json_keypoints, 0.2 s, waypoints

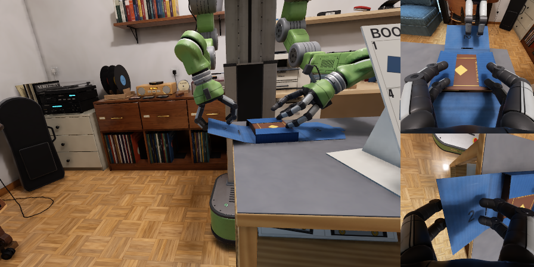R 474 -89 26, -5 31 -95, -16 94 31, 40, tips 18 -28 131, 18 28 131, -18 28 131, -18 -28 131. L 463 97 54, 14 -84 -53, -99 -16 0, 71, tips 18 43 146, 18 -44 146, -18 -43 146, -18 44 146. Base. Camera 1113 0 229, -92 -23 -33, -22 97 -7
{"right": {"points": [480.1, -125.9, 139.9, 479.2, -117.3, 16.5, 469.7, -61.0, 35.1], "thumb": [18.4, -28.1, 130.7], "index": [18.4, 27.9, 130.6], "middle": [-18.4, 27.9, 130.8], "ring": [-18.4, -28.1, 130.6]}, "left": {"points": [446.3, 197.1, 117.4, 418.2, 89.1, 54.1, 507.8, 104.1, 54.1], "thumb": [18.4, 43.2, 145.7], "index": [18.4, -43.6, 146.1], "middle": [-18.4, -42.7, 145.7], "ring": [-18.4, 43.7, 146.0]}, "base": [0.0, 0.0, 0.000]}

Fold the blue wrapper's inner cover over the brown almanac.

{"right": {"points": [478.7, -112.6, 169.4, 476.5, -101.5, 46.2, 467.1, -45.2, 66.3], "thumb": [18.4, -28.0, 130.7], "index": [18.4, 28.0, 130.5], "middle": [-18.4, 28.0, 130.7], "ring": [-18.4, -27.7, 130.5]}, "left": {"points": [445.4, 196.1, 111.9, 417.6, 88.4, 48.2, 506.5, 103.2, 48.1], "thumb": [18.4, 43.1, 145.7], "index": [18.4, -43.6, 146.5], "middle": [-18.4, -39.7, 146.8], "ring": [-18.4, 38.1, 146.6]}, "base": [0.1, 0.1, 0.000]}
